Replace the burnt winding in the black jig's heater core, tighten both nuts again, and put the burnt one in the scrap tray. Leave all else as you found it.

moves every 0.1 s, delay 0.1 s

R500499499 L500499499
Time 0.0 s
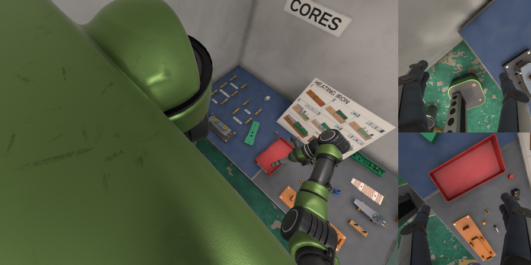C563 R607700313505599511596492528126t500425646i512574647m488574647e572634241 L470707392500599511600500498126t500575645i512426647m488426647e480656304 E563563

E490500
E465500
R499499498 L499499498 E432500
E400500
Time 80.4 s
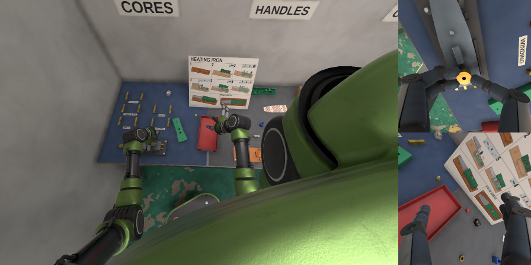C563 R523700375485558580559440554126t500425646i512574647m488574647e542655253 L436726344499600497532503595016t500518629i512484630m488485630e441653246 E472563

hold
hold
L499499499501499500500
hold
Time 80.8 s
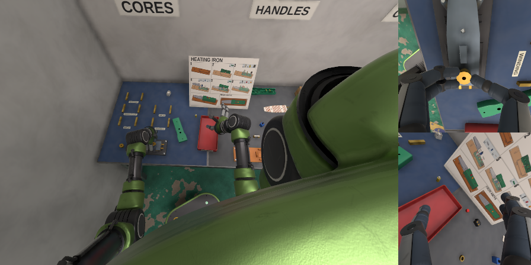C563 R524700375485558580559440554126t500425646i512574647m488574647e543655253 L436726345500600498517502599016t500518629i512484630m488485630e443654244 E472563

Lt500495498i500503499m500503499
Lt500499500i500501500m500501500
L499499499500502500500t500501500i500499500m500499500
L499499499500505500500t500502500i500497500m500497500
L500499499500512500500t500503500i500496500m500496500
L500499499500526500500t500503500i500496500m500496500
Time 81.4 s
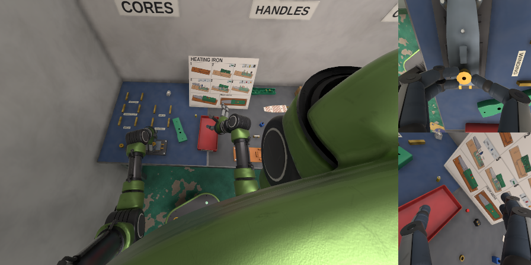C563 R524700376485557580559440554126t500425646i512574647m488574647e543655254 L436726345500600498519502598019t500519630i512482630m488484630e442654244 E472563

L501499499500541500500t500503499
L501499500500555499500m500498500
L501499500501564499500m500498501
L501498500501570499500
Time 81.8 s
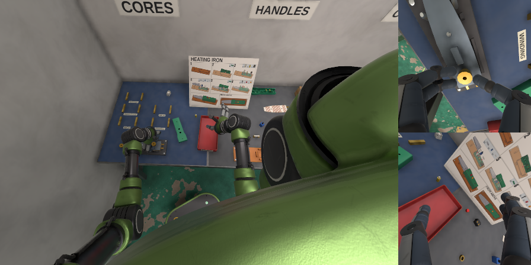C563 R524700376485557580559440554126t500425646i512574647m488574647e543655254 L436726345499600498556503583026t500523629i512479631m488480630e441653248 E472563

L501498500501571499500
L501498500500571499500m500499500
L500499499500571499500
L500499498500571499500
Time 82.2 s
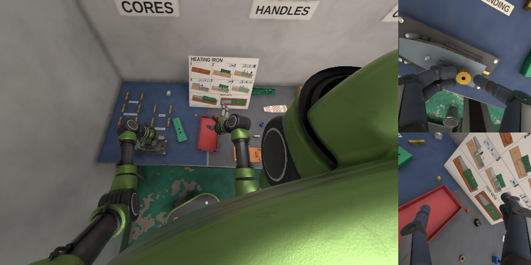C563 R524700376485557580559440554126t500425646i512574647m488574647e543655254 L436726345498600500599502516027t500523629i512479631m488479631e437647260 E472563

L500498498500571499500
L500498498499571500500
L501498498499571500500
L500498498499571500500
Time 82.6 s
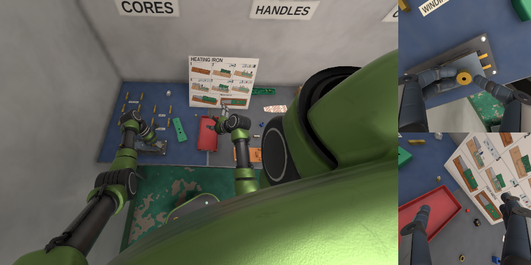C563 R524700375485558580559440554126t500425646i512574647m488574647e543655253 L436726344499600502578502438028t500523629i512479631m488478631e436638275 E472563

L500498498499571500500
L500498498500571500500
L500499498500571500500
L500499498500571500500
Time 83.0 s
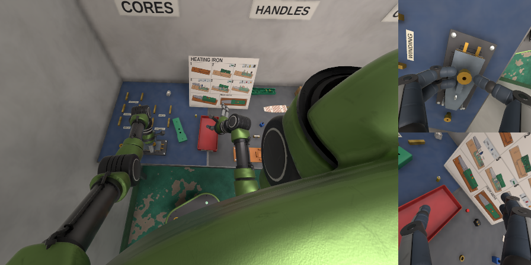C563 R524700375485558580559440554126t500425646i512574647m488574647e543655253 L436726344500600502506502400028t500523629i512479631m488478631e440632283 E472563

L499499498500571501500
L499499499500571501500
L499499499500571501500
L499499499500571501500
